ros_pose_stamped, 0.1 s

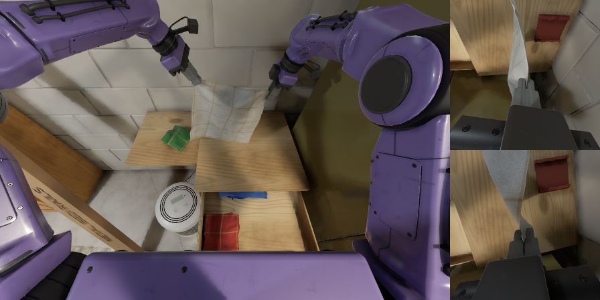R 632 -175 1180, 16 23 -96, 99 0 17, 6. L 620 98 1251, 20 -45 -87, 97 -4 25, 2. Base. Head 0 54. Camera 123 0 1530, 58 0 -81, 0 -100 0
right_pose: {position: {x: 0.6323, y: -0.1747, z: 1.1799}, orientation: {x: -0.692, y: -0.708, z: -0.140, w: 0.022}}
right_gripper: {position: 0.0062}
left_pose: {position: {x: 0.6197, y: 0.0976, z: 1.2512}, orientation: {x: 0.718, y: 0.647, z: -0.080, w: 0.242}}
left_gripper: {position: 0.0018}
base: {forward: 0.0000, left: 0.0000, turn_left: 0.000}
head: {pan: -0.001, tilt: 0.949}

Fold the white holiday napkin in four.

right_pose: {position: {x: 0.6320, y: -0.1846, z: 1.1880}, orientation: {x: -0.700, y: -0.705, z: -0.096, w: -0.053}}
right_gripper: {position: 0.0004}
left_pose: {position: {x: 0.6259, y: 0.0988, z: 1.2244}, orientation: {x: 0.701, y: 0.646, z: -0.116, w: 0.277}}
left_gripper: {position: 0.0000}
head: {pan: -0.001, tilt: 0.946}
